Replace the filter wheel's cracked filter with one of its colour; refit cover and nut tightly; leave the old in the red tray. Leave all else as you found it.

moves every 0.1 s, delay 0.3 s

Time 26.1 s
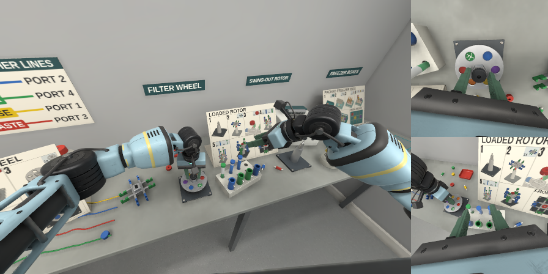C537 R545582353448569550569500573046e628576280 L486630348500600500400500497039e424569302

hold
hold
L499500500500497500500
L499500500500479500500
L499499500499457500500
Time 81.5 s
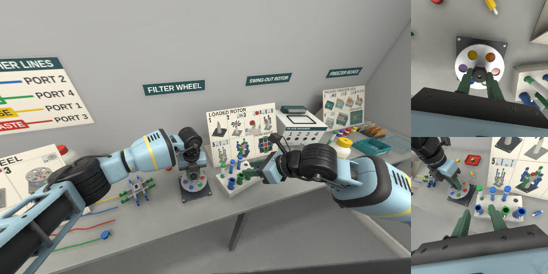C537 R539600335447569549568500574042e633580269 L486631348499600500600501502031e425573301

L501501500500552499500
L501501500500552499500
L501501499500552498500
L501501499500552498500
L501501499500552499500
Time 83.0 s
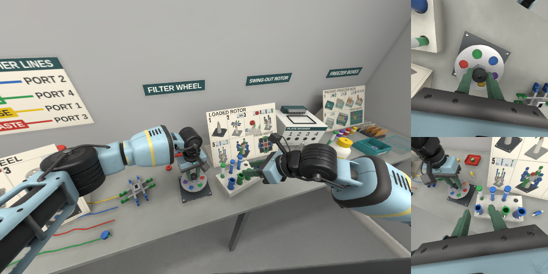C537 R539600335447570549568500574042e633580269 L486631348499600500404499471031e425565303

hold
L501501498500514499500
L501501498500527499500
L501501498500530499500
L501501498500527499500
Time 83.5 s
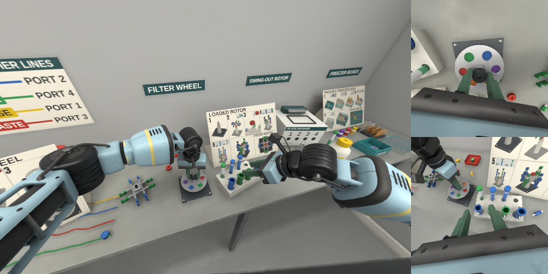C537 R539600335447570549568500574042e633580269 L486631348499600500400499503031e425565303

L501501498500523499500
L501501499500518499500
L501501500499511499500
hold
hold
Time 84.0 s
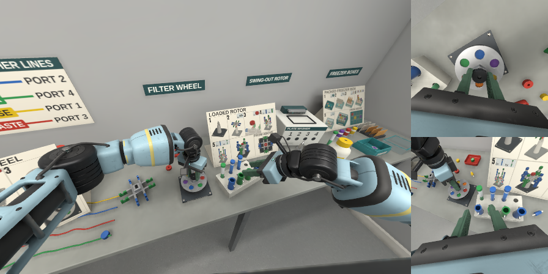C537 R540600335447569549568500574042e633580269 L486631348499600500412499548031e424564304

hold
L502501500500506499500
L502501500501511499500
L502501500500512499500
L501501499500511499500
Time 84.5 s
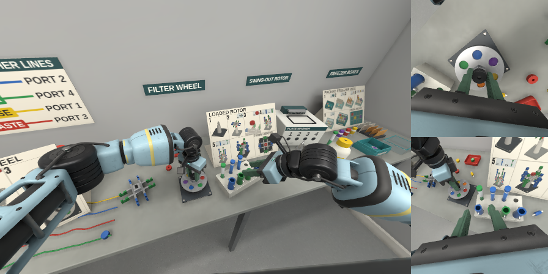C537 R540600335447569549568500574042e633580269 L486631348499600500418500557030e425564304

L501501499500508499500
hold
hold
L502501499500502500516
hold
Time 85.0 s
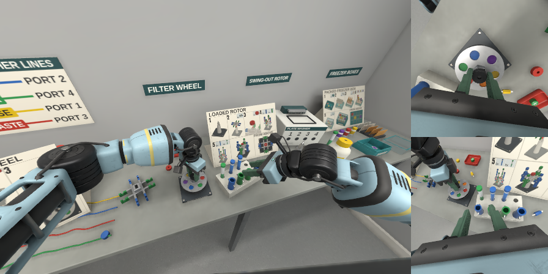C537 R539600335447569549568500574042e633580269 L486631348500600500424500565030e424564303

L500500500
hold
L500498500
L500487500
L499475500501498499500
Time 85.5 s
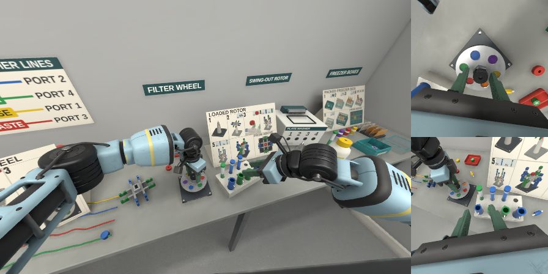C537 R539600335447569549568500574042e633580269 L486631347500600500426500567046e424564303

L497466499504488495500
L493465498507477492500
L489468496508469488500
L487474494508466485500
L483481491507466483500
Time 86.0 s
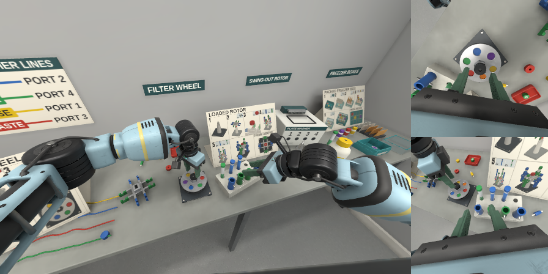C537 R539600335447569549568500574042e633580269 L485618347505600507415501553046e417558303

L481485489506466481500
L479488488505467479500
L478490488503468478500
L478491488501469477500
L478491488500470475500
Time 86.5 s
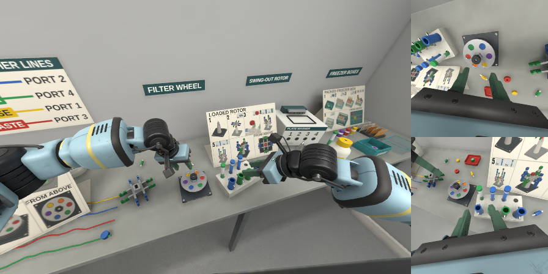C537 R539600335447569549568500574042e633580269 L475607341528590533406532491046e393560291

L477491487499471474500
L475492486498474474500
L477493487499482481500
L482494489499490489500
L490497493
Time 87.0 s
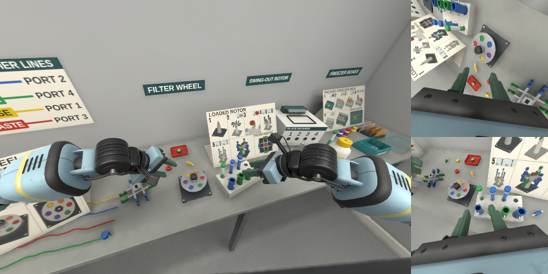C537 R539600335447569549568500574042e633580269 L464603335543575550441565453046e373567270

hold
hold
L500500501500500500500
L500500500
hold
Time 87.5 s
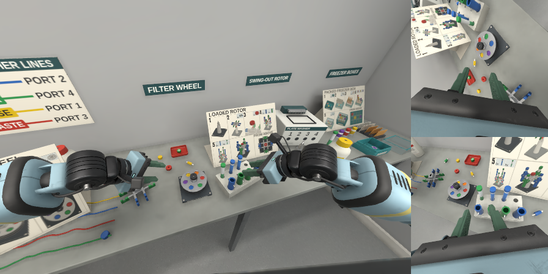C537 R539600335447569549568500574042e633580269 L459601331546571554452571448046e368566262

hold
hold
hold
hold
hold
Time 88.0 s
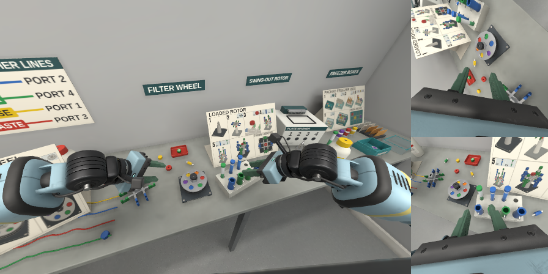C537 R539600335447569549568500574042e633580269 L459601331546571554452571448046e368566262

hold
hold
hold
hold
hold
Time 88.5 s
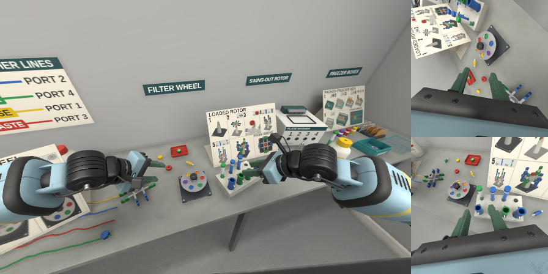C537 R539600335447569549568500574042e633580269 L459601331546571554452571448046e368566262

done
